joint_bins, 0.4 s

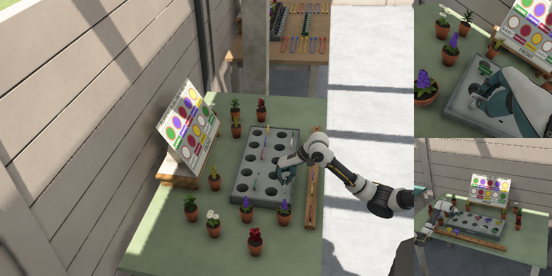R joints 36 21 96 32 -89 2, 588 -302 70, 3 15 -99, 99 13 5, 0, tips 15 40 124, 24 53 125, 6 54 125, -10 42 56, -22 42 51. Torso joints 342. Base. Camera 321 772 1161, 39 -69 -61, -90 -43 -9

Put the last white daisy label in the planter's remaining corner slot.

125 127 127 127 132 127 0 128 128 128 128 128 128 128 128 128 128 128 128 128 128 128 128 128 128 128
